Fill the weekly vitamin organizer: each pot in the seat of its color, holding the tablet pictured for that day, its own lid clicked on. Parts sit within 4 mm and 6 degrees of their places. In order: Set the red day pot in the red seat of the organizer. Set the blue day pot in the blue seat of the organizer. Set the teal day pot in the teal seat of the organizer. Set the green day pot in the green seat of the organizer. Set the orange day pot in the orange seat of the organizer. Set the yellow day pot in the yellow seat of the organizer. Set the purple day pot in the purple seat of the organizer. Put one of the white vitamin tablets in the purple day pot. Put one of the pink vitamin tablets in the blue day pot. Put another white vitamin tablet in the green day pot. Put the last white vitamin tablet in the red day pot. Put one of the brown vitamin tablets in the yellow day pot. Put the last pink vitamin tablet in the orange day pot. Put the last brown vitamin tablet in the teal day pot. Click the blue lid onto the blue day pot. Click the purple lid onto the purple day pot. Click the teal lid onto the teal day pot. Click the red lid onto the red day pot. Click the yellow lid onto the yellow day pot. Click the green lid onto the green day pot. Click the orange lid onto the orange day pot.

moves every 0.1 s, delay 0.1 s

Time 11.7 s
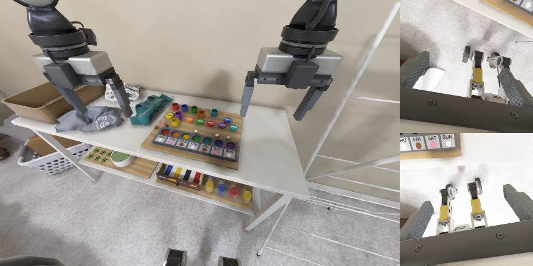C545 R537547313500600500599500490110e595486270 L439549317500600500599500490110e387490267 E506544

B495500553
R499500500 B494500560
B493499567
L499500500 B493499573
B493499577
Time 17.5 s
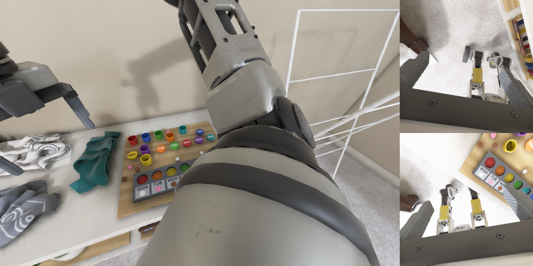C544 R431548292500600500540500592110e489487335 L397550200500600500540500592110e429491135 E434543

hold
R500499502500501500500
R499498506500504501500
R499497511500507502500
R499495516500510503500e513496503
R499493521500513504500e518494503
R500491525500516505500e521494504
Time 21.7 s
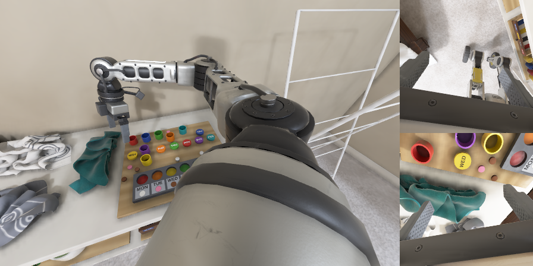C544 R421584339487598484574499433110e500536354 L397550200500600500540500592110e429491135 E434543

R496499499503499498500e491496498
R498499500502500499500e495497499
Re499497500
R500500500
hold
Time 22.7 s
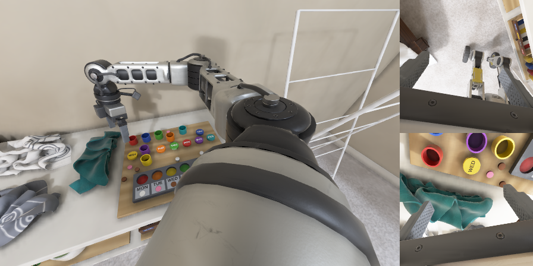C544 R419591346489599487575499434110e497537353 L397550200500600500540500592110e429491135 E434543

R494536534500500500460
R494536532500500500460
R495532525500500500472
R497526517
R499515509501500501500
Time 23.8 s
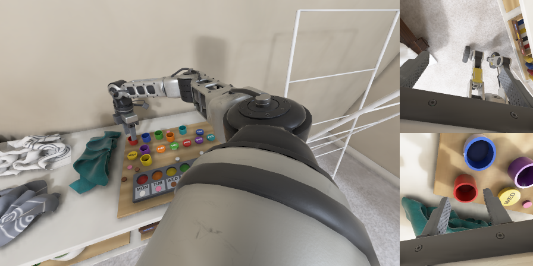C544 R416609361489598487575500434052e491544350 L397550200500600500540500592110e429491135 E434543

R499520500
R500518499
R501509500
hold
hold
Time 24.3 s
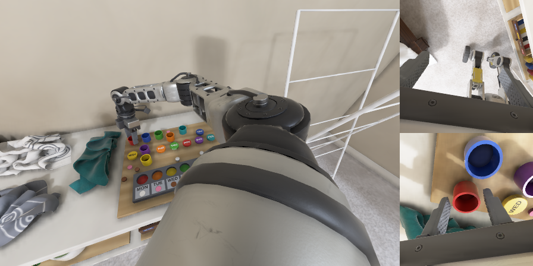C544 R416616361489598487575500434052e490547349 L397550200500600500540500592110e429491135 E434543

R500500500500500500484
hold
hold
hold
R500498499500500500495
R504488492
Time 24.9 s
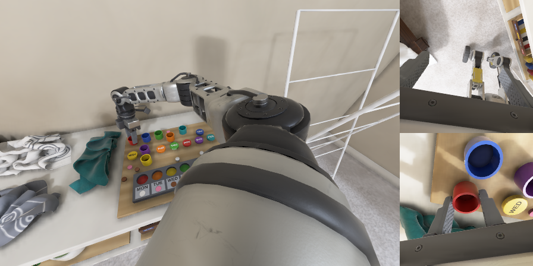C544 R416615361489598487575500434039e491547349 L397550200500600500540500592110e429491135 E434543

R509476483
R516472471
R521474461
R525481454
R526486452499500499500
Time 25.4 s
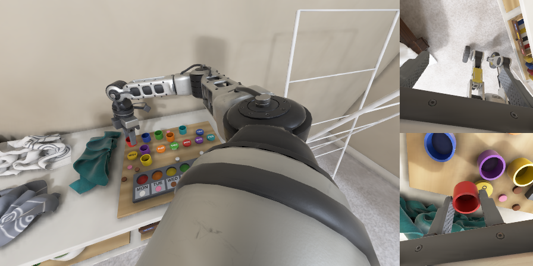C544 R425603345488599488575501434039e503542354 L397550200500600500540500592110e429491135 E434543

R527495451
R527503450
R527512450
R525516453
R521515462e503503500
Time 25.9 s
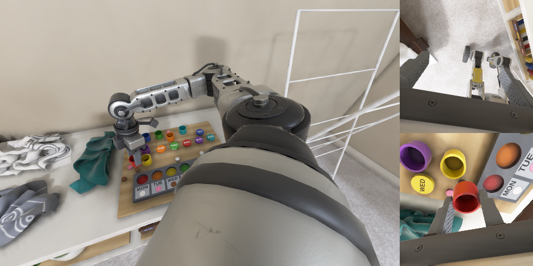C544 R439606319489599487575500434039e510542355 L397550200500600500540500592110e429491135 E434543

R515512472
R508506484
hold
hold
hold
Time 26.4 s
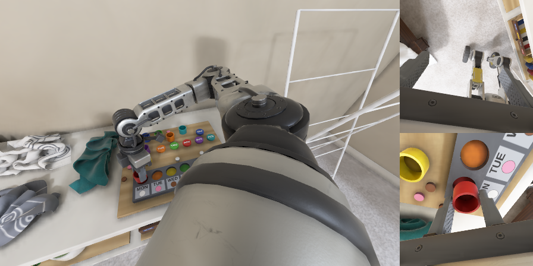C544 R443609311489599487575499434039e510543355 L397550200500600500540500592110e429491135 E434543

R500506501
R500511501
R500513501
R500512500
R500508500
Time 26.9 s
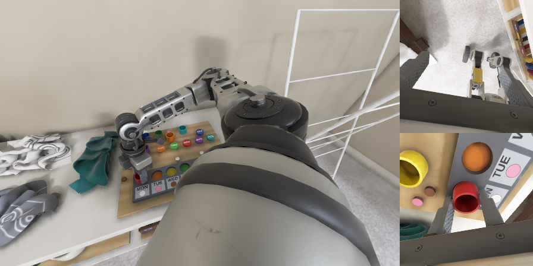C544 R443614312489599487575500434039e510545355 L397550200500600500540500592110e429491135 E434543

hold
hold
R500500500500500500513
hold
hold
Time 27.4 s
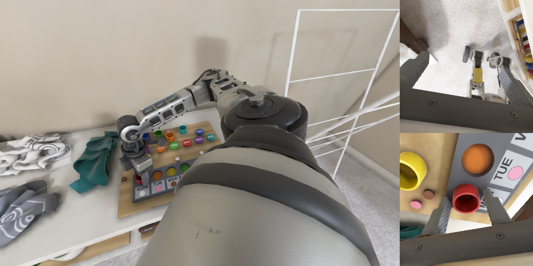C544 R443614312489599487575500434052e510545355 L397550200500600500540500592110e429491135 E434543

hold
R500492500
R500478500
R497472510500500501500
R493478528499500501500
R490487541498500501500
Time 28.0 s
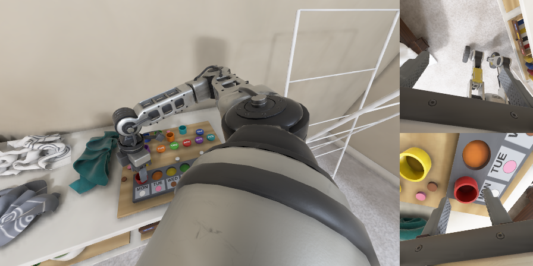C544 R442606315488598487575500434052e513542356 L397550200500600500540500592110e429491136 E434543

R490492546498500501500
R490495546499500502500
R489497546499501502500
R489501546
R489504546499500501500
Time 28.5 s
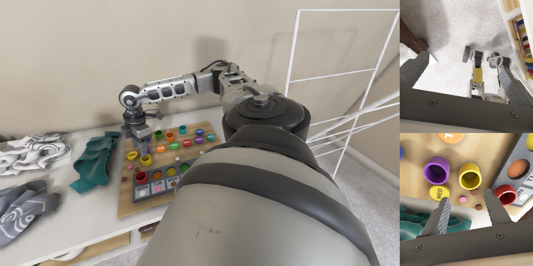C544 R437602339486598484574500433052e515540356 L397550200500600500540500592110e429491135 E434543

R489507545499500502500
R490510545499500502500e489502499
R491511541499500501500e484501499
R492511535499500501500e484504498
R494508524
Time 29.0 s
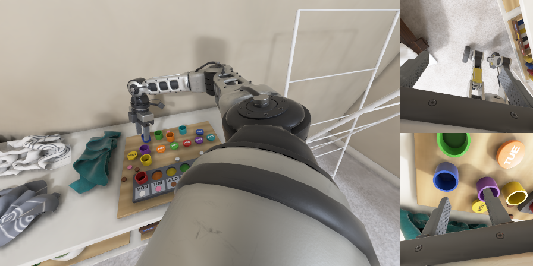C544 R431607363484597480575499434052e509542355 L397550200500600500540500592110e429491135 E434543

R498504511
hold
R500500500
hold
R500507500
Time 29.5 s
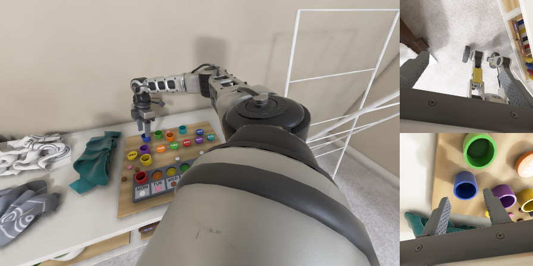C544 R430608366483597481575500433052e507542355 L397550200500600500540500592110e429491135 E434543

R500517499
R500520499
R500513500
R500505501
hold
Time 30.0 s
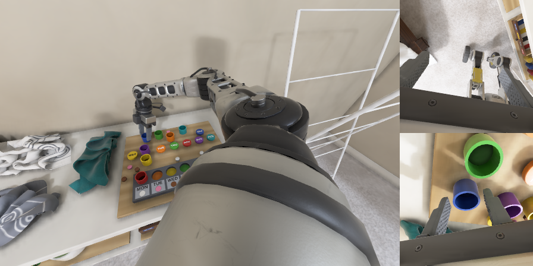C544 R430615366483597481575500433052e506545354 L397550200500600500540500592110e429491135 E434543

hold
R500500499500500500483
hold
hold
hold
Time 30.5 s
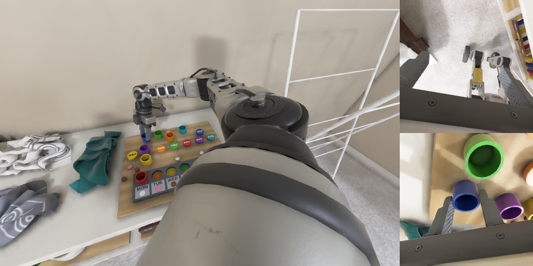C544 R430615366483597481575500433039e506545354 L397550200500600500540500592110e429491135 E434543

R501498500500500500495
R503487499
R507475497
R518467492
R531466487
R541473483
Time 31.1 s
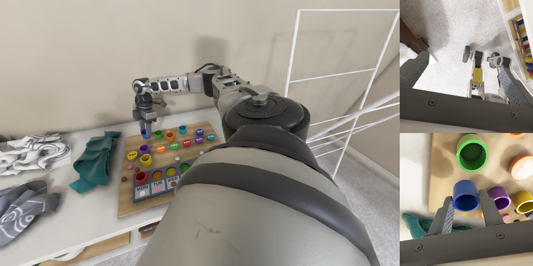C544 R436604363483597481575500433039e517539356 L397550200500600500540500592110e429491135 E434543

R546482480
R548491478
R549496477
R550500477
R550502478
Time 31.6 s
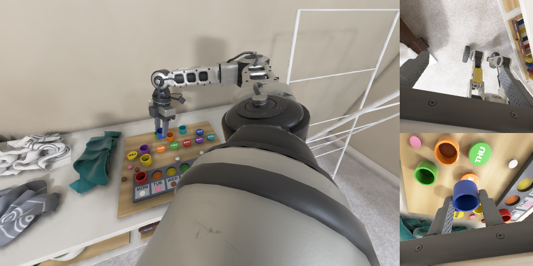C544 R461597353483597481575500433039e543532352 L397550200500600500540500592110e429491135 E434543

R550505478
R549507478e542484476
R549509478e539485473
R548510478e537483470
R548513479e532481469
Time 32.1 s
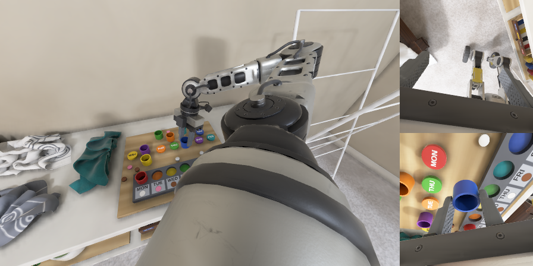C544 R487601341483597481575500433039e565523338 L397550200500600500540500592110e429491135 E434543

R546515480e528481469
R538515483e520485475
R528514488e514491482
R515509494
hold
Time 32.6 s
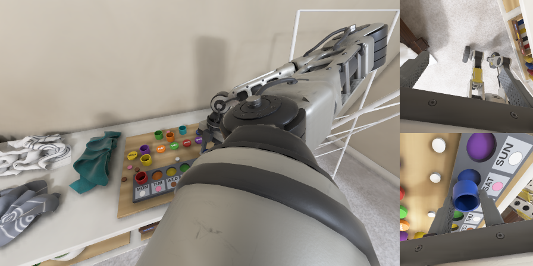C544 R507608333483597481575500433039e575517327 L397550200500600500540500592110e429491135 E434543

hold
hold
R500505500
R500511500
R500513500
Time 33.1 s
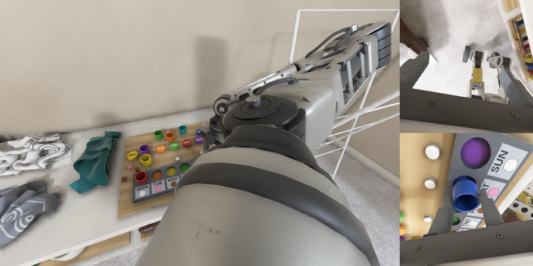C544 R507611333483597481575500433039e574517328 L397550200500600500540500592110e429491135 E434543

R500511500
R500507500
hold
hold
hold
R500500500500500500513
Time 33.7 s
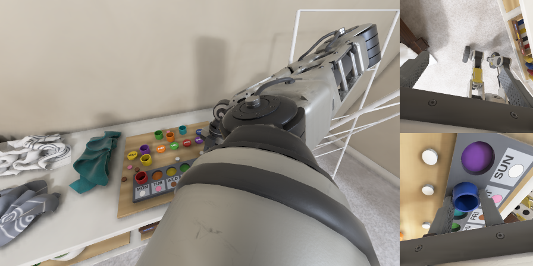C544 R507614333483597481575500434039e573518330 L397550200500600500540500592110e429491135 E434543

hold
hold
hold
R500492500
R500478500
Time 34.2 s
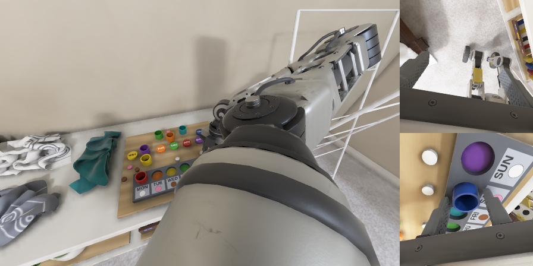C544 R507611333483597481575500433052e573517329 L397550200500600500540500592110e429491135 E434543

R494472509500500501500
R483479524499500501500
R474488537498500501500
R471492541498500502500e481518525
R472494540e478518525
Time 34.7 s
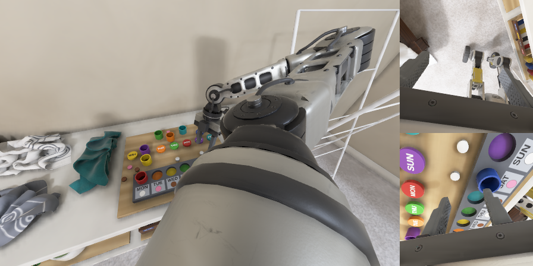C544 R498603346481596479575500433052e570520334 L397550200500600500540500592110e429491135 E434543

R472497540499500501500e476517525
R472501541499500501500
R472505541499500502500
R472507540499500502500
R473509540499500502500
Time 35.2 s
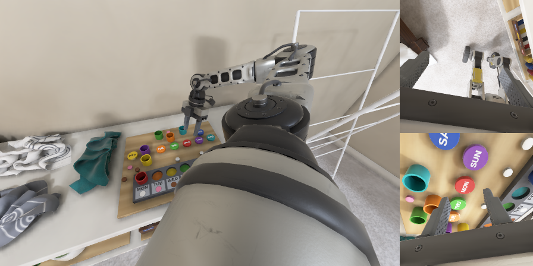C544 R481604369479595475575500434052e554529347 L397550200500600500540500592110e429491135 E434543

R475511536499500501500
R480512530
R487509521500500501500
R494504510
hold
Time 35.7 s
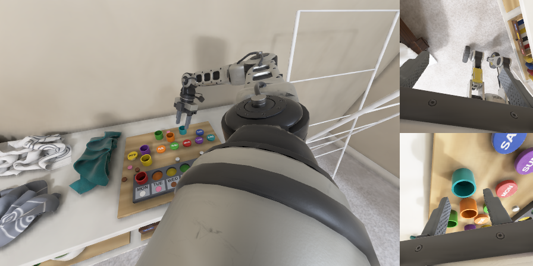C544 R474609380477594474575500434052e540534353 L397550200500600500540500592110e429491135 E434543

hold
hold
hold
R501512500
R501522500
R501519500
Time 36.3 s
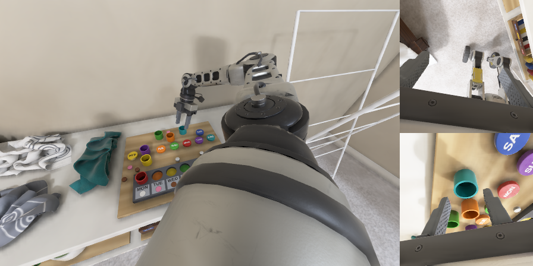C544 R474612380477594475575500434052e539535353 L397550200500600500540500592110e429491136 E434543

R500509500
hold
hold
R500500500500500499483
hold
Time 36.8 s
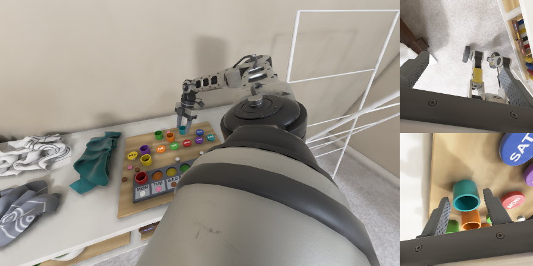C544 R474616380477594475575500434052e538535353 L397550200500600500540500592110e429491135 E434543

hold
hold
R500498499
R503491492500500500495
R507483482
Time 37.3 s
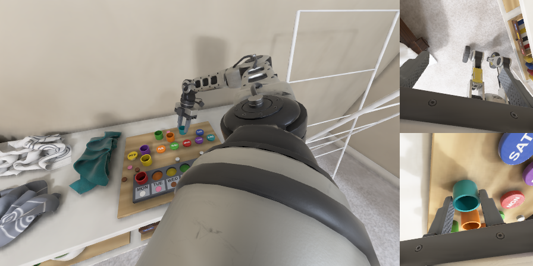C544 R474614379478594475575499434039e540535353 L397550200500600500540500592110e429491135 E434543

R512481468
R516485457
R519490451
R519492450e531488482
R519495450e529489481
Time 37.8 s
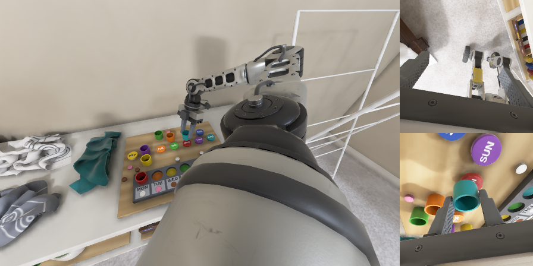C544 R483607357478594475575500434039e556527345 L397550200500600500540500592110e429491135 E434543

R519497450e526489481
R519500450
R518502451
R516506459
R512508470
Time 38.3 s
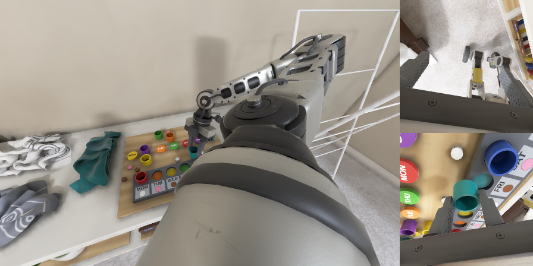C544 R492607332478594475575500434039e567521336 L397550200500600500540500592110e429491136 E434543

R506506484
R502502495
hold
R500500500
R500501500
R500505500
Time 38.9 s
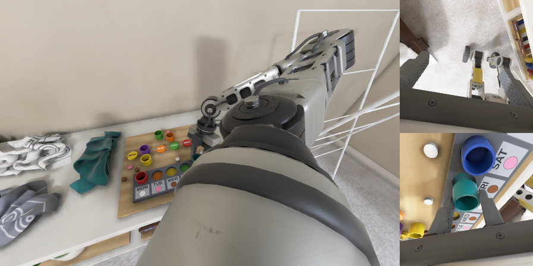C544 R494609328478594475575500434039e568520336 L397550200500600500540500592110e429491135 E434543

R501511501
R501513501500501501500
R500511501
R500507500500500500500
hold
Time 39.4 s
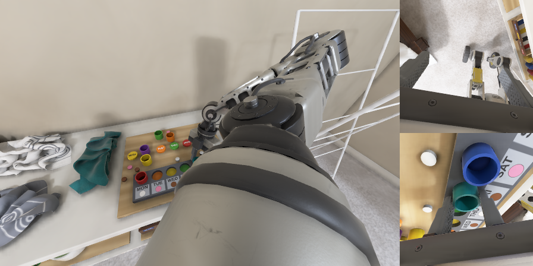C544 R494614328477594475574500433039e566521338 L397550200500600500540500592110e429491135 E434543

hold
R500500500500500500513
hold
hold
R500500500
